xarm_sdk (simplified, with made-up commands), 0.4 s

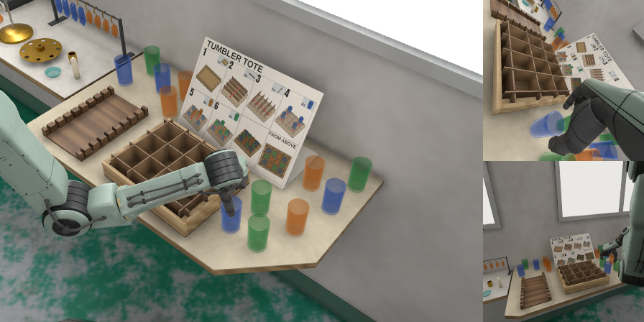R 516 -256 126, 11 -13 -99, 76 65 0, 46, tips 19 11 149, 20 99 150, 8 53 89, -13 48 80. Base. Camera -168 -810 1160, 55 43 -72, 64 -77 3
arm.set_servo_cartesian([516.1, -256.0, 126.4, -179.9, 9.9, 130.6])
arm.set_gripper_position(341)
arm.move_thumb(19.4, 10.8, 148.9)
arm.move_index(19.6, 99.5, 149.9)
arm.move_middle(8.0, 52.8, 89.1)
arm.move_ring(-13.3, 48.1, 80.0)
base.move(0.0, 0.0, 0.0)

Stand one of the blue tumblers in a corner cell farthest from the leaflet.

arm.set_servo_cartesian([516.3, -256.5, 118.1, -179.9, 9.9, 130.6])
arm.set_gripper_position(305)
arm.move_thumb(19.4, 14.9, 148.9)
arm.move_index(19.6, 95.4, 149.9)
arm.move_middle(8.0, 52.8, 90.1)
arm.move_ring(-13.3, 48.1, 80.5)
